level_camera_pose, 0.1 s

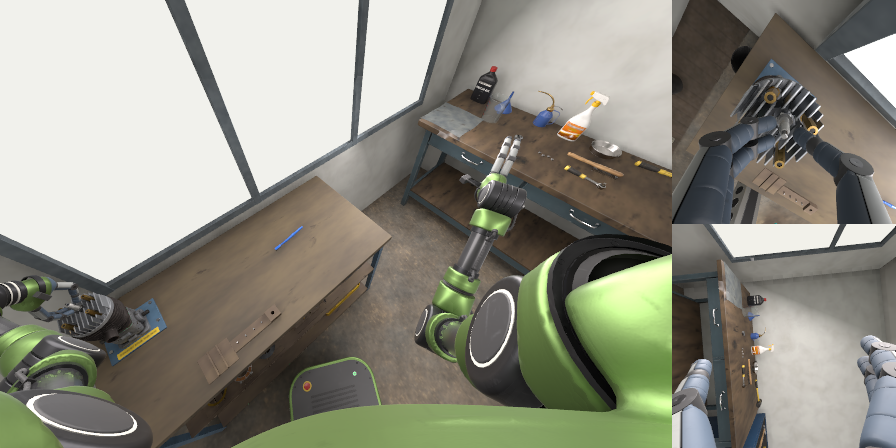R 488 492 563, 46 0 89, 0 -100 0, 126, tips 0 -87 139, 12 86 140, -12 85 140. L -813 741 211, -4 100 1, 23 0 97, 18, tips 0 18 145, 12 -17 147, -12 -17 146. Base. Camera 1029, 0 82 57, 100 0 0
R622623391546500589500400500126t500500500i500500500m500500500 L297685303496600501523500597018t500500500i500500500m500500500 B500500500

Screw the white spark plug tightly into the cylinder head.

Ri500501499m500500499 L297685304499600500466500594018t500501500i500501500
